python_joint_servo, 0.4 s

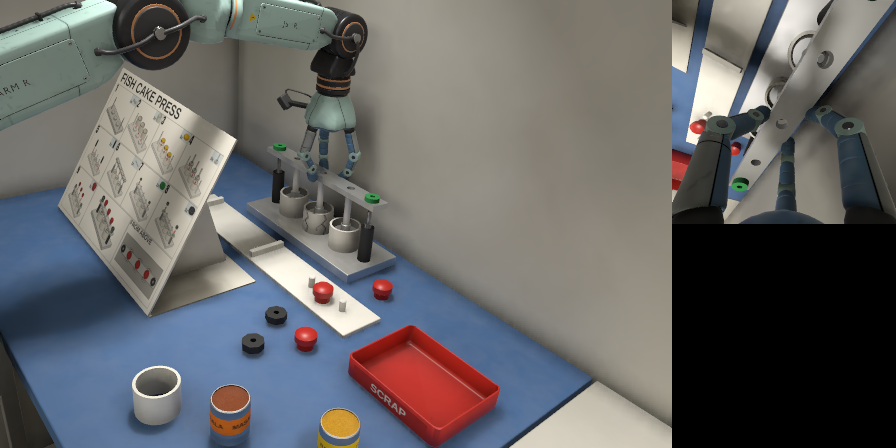R joints 0 58 37 0 79 0, 678 5 140, -1 0 -100, 100 0 -1, 45, tips 0 -26 149, 26 20 150, -25 21 150. Torso joints 295. Base. Camera -19 -799 595, 60 65 -47, 76 -64 9
arm.servo_j([-0.005, 1.006, 0.646, 0.004, 1.387, 0.006])
arm.gripper.move(0.045)
arm.move_thumb(0.000, -0.026, 0.149)
arm.move_index(0.026, 0.020, 0.150)
arm.move_middle(-0.025, 0.021, 0.150)
torso.move(0.295)
base.move(0.000, 0.000, 0.000)

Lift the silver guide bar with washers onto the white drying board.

arm.servo_j([-0.007, 0.988, 0.665, 0.004, 1.386, 0.008])
arm.gripper.move(0.030)
arm.move_thumb(0.000, -0.007, 0.141)
arm.move_index(0.022, 0.010, 0.148)
arm.move_middle(-0.022, 0.010, 0.148)
